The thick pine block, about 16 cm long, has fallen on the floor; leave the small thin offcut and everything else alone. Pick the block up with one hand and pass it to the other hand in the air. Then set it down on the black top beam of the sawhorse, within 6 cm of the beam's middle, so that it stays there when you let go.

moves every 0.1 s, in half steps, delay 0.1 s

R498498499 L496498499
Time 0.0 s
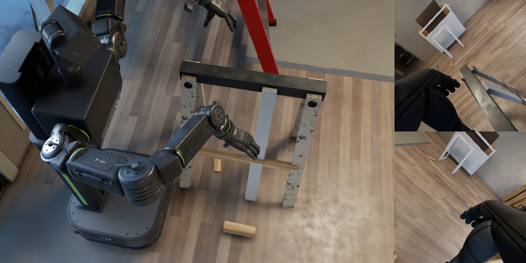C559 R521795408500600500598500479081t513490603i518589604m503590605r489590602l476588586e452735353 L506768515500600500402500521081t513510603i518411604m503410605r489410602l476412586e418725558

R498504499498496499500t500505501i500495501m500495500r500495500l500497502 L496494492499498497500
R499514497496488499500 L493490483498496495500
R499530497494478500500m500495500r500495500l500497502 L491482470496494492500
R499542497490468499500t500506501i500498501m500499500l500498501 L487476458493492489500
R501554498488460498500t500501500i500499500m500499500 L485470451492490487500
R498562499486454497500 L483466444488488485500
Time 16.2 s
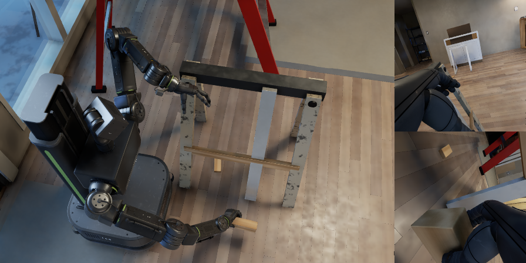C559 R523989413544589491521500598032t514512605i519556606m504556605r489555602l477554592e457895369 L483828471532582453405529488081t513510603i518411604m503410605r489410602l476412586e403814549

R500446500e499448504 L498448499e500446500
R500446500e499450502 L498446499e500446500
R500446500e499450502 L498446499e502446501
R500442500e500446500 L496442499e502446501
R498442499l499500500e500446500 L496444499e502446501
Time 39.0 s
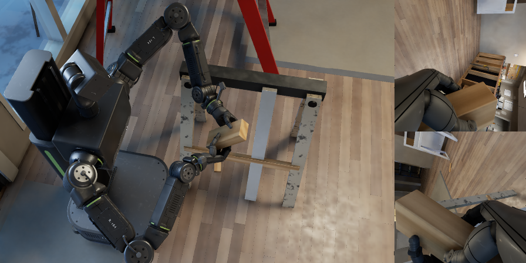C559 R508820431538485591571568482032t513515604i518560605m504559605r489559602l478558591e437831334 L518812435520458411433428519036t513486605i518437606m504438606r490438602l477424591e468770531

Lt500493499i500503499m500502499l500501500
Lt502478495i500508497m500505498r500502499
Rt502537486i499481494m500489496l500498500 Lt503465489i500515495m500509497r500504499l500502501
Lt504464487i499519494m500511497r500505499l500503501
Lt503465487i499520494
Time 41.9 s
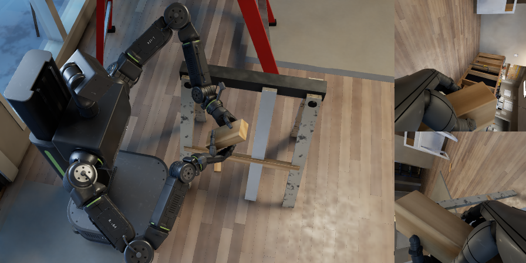C559 R508820431538485591571568482081t513489603i517589604m504589606r489590602l477587586e437831334 L518812435520459411433428519032t513484604i517440605m504439605r489439602l476427592e468770531

R481502449 L507496534505502504500
R474502428e440474446 L508494539514504509500
R471502418e430466440 L509492543525508515500
R470502420 L511488548534510518500
R477502433 L515486556540512520500
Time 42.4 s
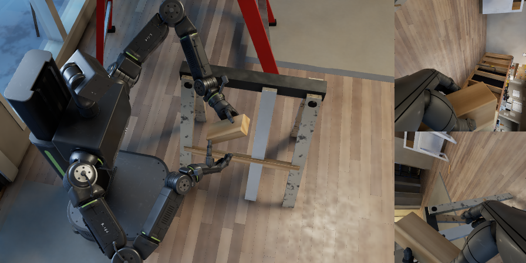C559 R504821419538485591571568482081t513489603i517589604m504589606r489590602l477587586e429828327 L519812441519467408438423515032t513484604i517440605m504440605r489439602l476427592e463771537

R481502449 L520486564542510519500
R488502466 L526486572545508517500
L527484577547508516500
L526482579548510514500
L526480579547510512500
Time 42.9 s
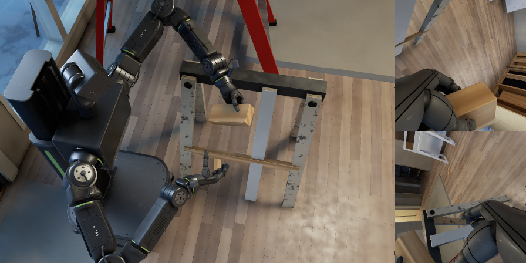C559 R502822411538485591571568482081t513489603i517589604m504589606r489590602l477587586e420824320 L524810455515498401448415494032t513484604i517440605m504439605r489439602l476427592e454779550

R498498499 L527480581547510510500
L529478582549508506500
L531478582549506504500t502465487l501499500
L531480582551504500500
L533482583551500499500e505468480
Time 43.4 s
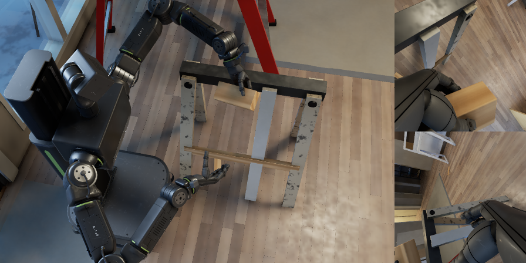C559 R502821411538485591571568482081t513489603i517589604m504589606r489590602l477587586e420824320 L530808471509531405452418469032t513484604i517440605m504439605r489439603l477426592e452777550

L534482581551498494500
L534486579551496492500i500519495l500499500
L533488577550494490500
L530490574548492489500
L529494569547488486500
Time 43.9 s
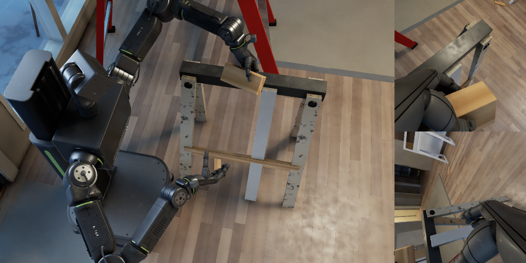C559 R502821411538485591571568482081t513489603i517589604m504589606r489590602l477587586e420824320 L537806489513560421450435442032t513484604i518440605m504439605r489439603l477425592e453771547

L527496564548484485500
L525502557546482484500
L522504552544478483500
L521508545542476483500
L516512539540474482500
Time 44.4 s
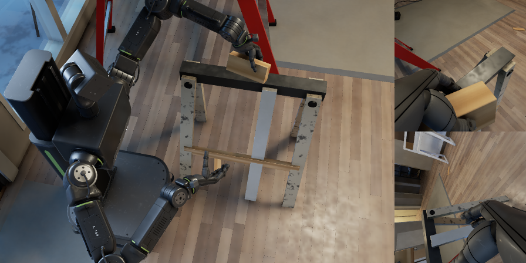C559 R502821411538485591571568482081t513489603i517589604m504589606r489590602l477587586e420824320 L542807502527579445454461421032t513484604i518440605m504439605r489439603l477425592e452766544

L514516532540472482500
L512520527538470481500
L509524522536468481500
L507528517531470483500
L504530512526472486500
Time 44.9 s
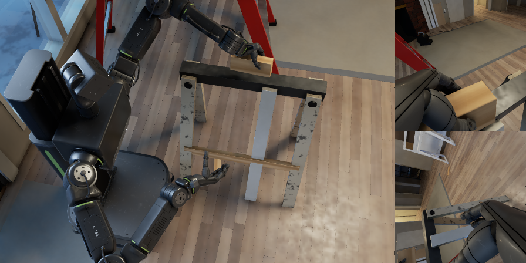C559 R502821411538485591571568482081t513489603i517589604m504589606r489590602l477587586e420824320 L546812510545585474468488406032t513484604i518440605m504439605r489439603l477425592e454760538

L503534510518478489500r501507498l500501500
L500536506
L501532504
L499520504
hold
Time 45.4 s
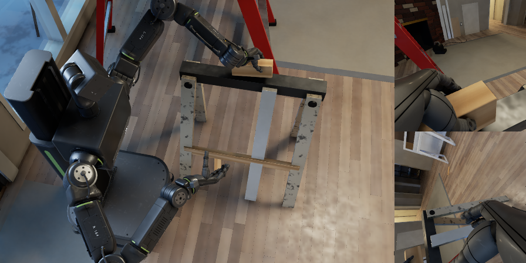C559 R502821411538485591571568482081t513489603i517589604m504589606r489590602l477587586e420824320 L547819512553584489479500402032t513484604i518440605m504440605r490440602l478429593e458759532

Ll499496499
hold
hold
L498498499501500503500r500506498l500501500
L498502499501500504500
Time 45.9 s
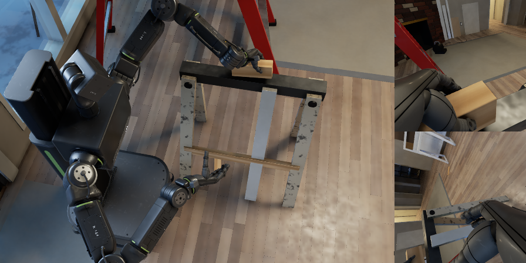C559 R502821411538485591571568482081t513489603i517589604m504589606r489590602l477587586e420824320 L547820512553584488479500402032t513484604i518440605m504440605r490440602l477425592e458759532

L500506500502502507500
L499508502502502507500
L499508502501502509500
L499510502501502509500
L499510502501502509500
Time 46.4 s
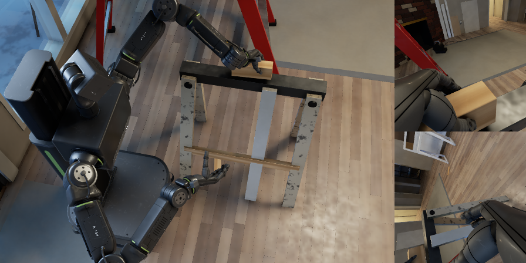C559 R502821411538485591571568482081t513489603i517589604m504589606r489590602l477587586e420824320 L547821512549587489478499402032t513484604i518440605m504440605r490440602l477427592e459759531

L499510502501502509500
L499508502
L499508502
L498508499
L498508499
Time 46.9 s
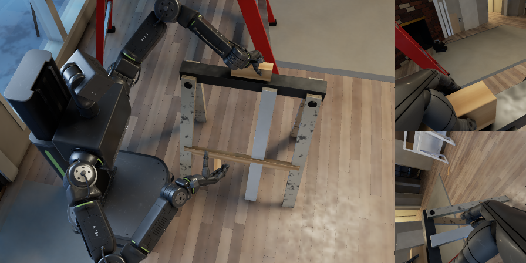C559 R502821411538485591571568482081t513489603i517589604m504589606r489590602l477587586e420824320 L548824513545589489477499403032t513484604i518440605m504440605r490440602l477427592e461760531

L496508499
L498508499
L497508501
L498498499
hold
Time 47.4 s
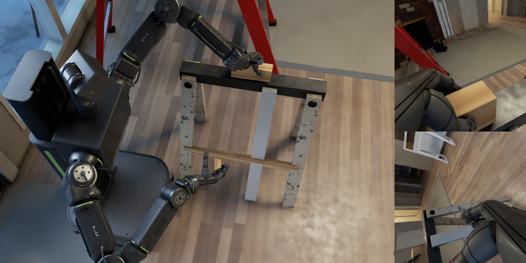C559 R501821411538485591571568482081t513489603i517589604m504589606r489590602l477587586e420824320 L547825512545589489477499403032t513484604i518440605m504440605r490440602l477427592e461761531

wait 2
L497498501
hold
Lt501467489i499518495r500505499l500501500
Lt500483496i499509498m500506498r500502500
Lt500501500i501500500m500500501r500499500l500499500
Li500499500m500499500l501500500
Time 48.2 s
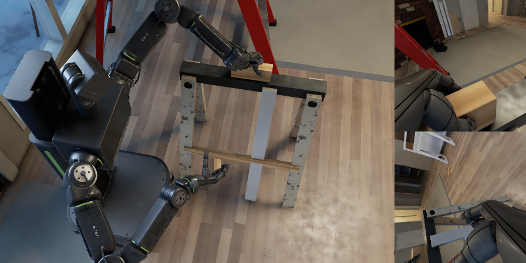C559 R502821411538485591571568482081t513489603i517589604m504589606r489590602l477587586e420824320 L547825512545589489477499403033t513485604i518440605m504440605r490440602l477428592e461761531

Lt500501500i500498500m500498500r500498500l500497500
Lt500501500i500498500m500497500r500497500
Lt500502500i500496500m500496500r500496500l499496499
Lt500507500i500492500m500492500r500491500l500492497
Lt499510500i500487500m500487500r500487500l499489495
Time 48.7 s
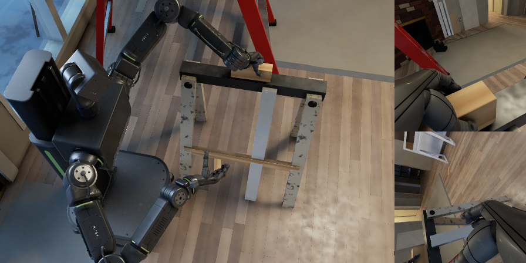C559 R502821411538485591571568482081t513489603i517589604m504589606r489590602l477587586e420824320 L547825512544589489477499403039t513488604i518437605m504436606r490436602l477425592e461761531

Lt499514500i500484500m500484500r500485500l500490495
Lt500515500i500484500m500482500r500484500
Lt500513498i500486498m500486499r500485500
Lm500491499
Lt500504499l499498499
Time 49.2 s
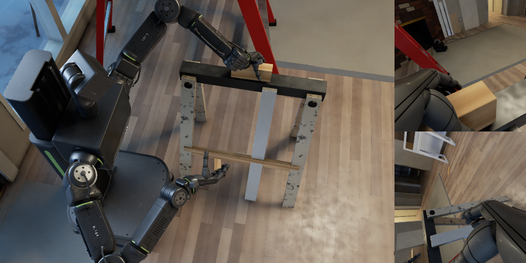C559 R502821411538485591571568482081t513489603i517589604m504589606r489590602l477587586e420824320 L547825513544589489477499403080t513507604i518414605m504414606r489415603l477414587e461761531

hold
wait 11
L498496499
L497490501
L496478501
L491462501
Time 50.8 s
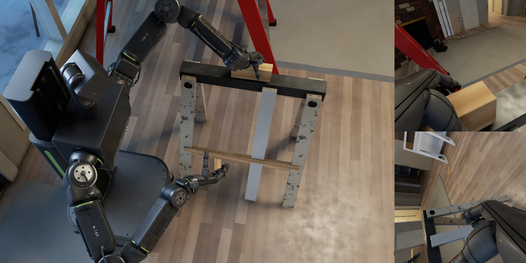C559 R502821411538485591571568482081t513489603i517589604m504589606r489590602l477587586e420824320 L547825512544589489477499403081t513511603i518414605m504410605r489410602l476412586e461761531

L489442502
L484422503
L482404504
L482400504
L482408504
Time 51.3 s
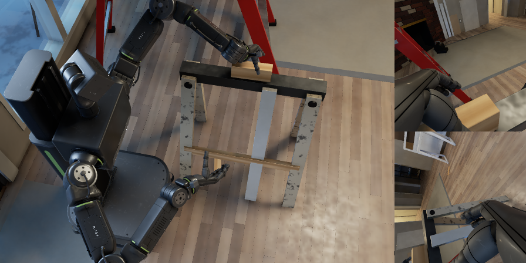C559 R502821411538485591571568482081t513489603i517589604m504589606r489590602l477587586e420824320 L546813513544589489477499403081t513511603i518414605m504410605r489410602l476412586e457757532

L484426503
L489444502
L491462501
hold
hold
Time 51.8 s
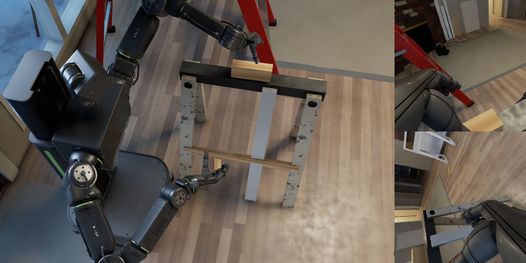C559 R502821411538485591571568482081t513489603i517589604m504589606r489590602l477587586e420824320 L543799514544589489477499403081t513511603i518414605m504410605r489410602l476412586e452753533

hold
hold
hold
hold
hold
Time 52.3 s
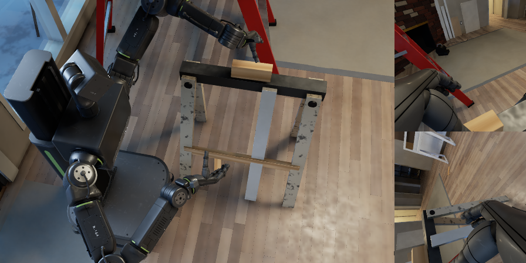C559 R502821411538485591571568482081t513489603i517589604m504589606r489590602l477587586e420824320 L543798514544589489477499403081t513511603i518414605m504410605r489410602l476412586e451753532

hold
hold
hold
hold
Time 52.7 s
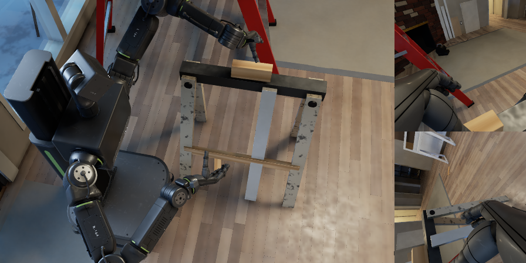C559 R502821411538485591571568482081t513489603i517589604m504589606r489590602l477587586e420824320 L543798514544589489477499403081t513511603i518414605m504410605r489410602l476412586e451753532

hold
hold
hold
hold
hold
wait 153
done
